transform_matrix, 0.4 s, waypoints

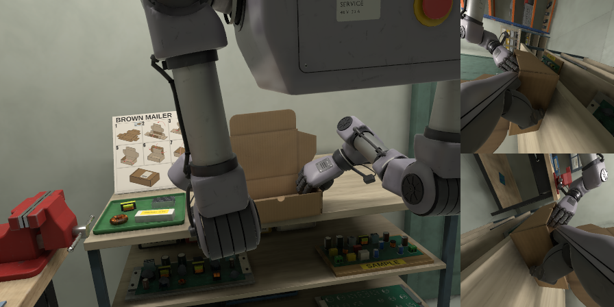R 445 -115 876, 56 12 -82, -12 99 5, 9, tips 13 34 124, 21 58 126, 5 58 125, -12 57 121, -30 57 109. L 444 114 873, 65 -11 -76, 12 99 -3, 4, tips 17 -41 122, 22 -60 126, 5 -59 125, -12 -59 121, -31 -62 109. Base. Camera -448 237 1268, 96 -13 -25, -16 -98 -8
right matrix: -0.821 -0.124 0.557 0.445 -0.072 0.991 0.115 -0.115 -0.566 0.055 -0.823 0.876; gripper: 0.009; thumb: 0.013 0.034 0.124; index: 0.021 0.058 0.126; middle: 0.005 0.058 0.125; ring: -0.012 0.057 0.121; little: -0.030 0.057 0.109
left matrix: -0.753 0.124 0.647 0.444 0.071 0.992 -0.106 0.114 -0.655 -0.034 -0.755 0.873; gripper: 0.004; thumb: 0.017 -0.041 0.122; index: 0.022 -0.060 0.126; middle: 0.005 -0.059 0.125; ring: -0.012 -0.059 0.121; little: -0.031 -0.062 0.109
base: 0.000 0.000 0.000

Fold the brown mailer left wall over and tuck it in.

right matrix: -0.992 -0.004 0.130 0.434 0.013 0.992 0.125 -0.121 -0.129 0.125 -0.984 0.942; gripper: 0.032; thumb: 0.015 0.025 0.124; index: 0.022 0.068 0.125; middle: 0.005 0.068 0.125; ring: -0.013 0.068 0.121; little: -0.032 0.066 0.109
left matrix: -0.781 0.124 0.612 0.444 0.072 0.991 -0.109 0.114 -0.621 -0.041 -0.783 0.870; gripper: 0.000; thumb: 0.017 -0.057 0.115; index: 0.021 -0.045 0.120; middle: 0.005 -0.053 0.122; ring: -0.012 -0.057 0.121; little: -0.031 -0.061 0.109
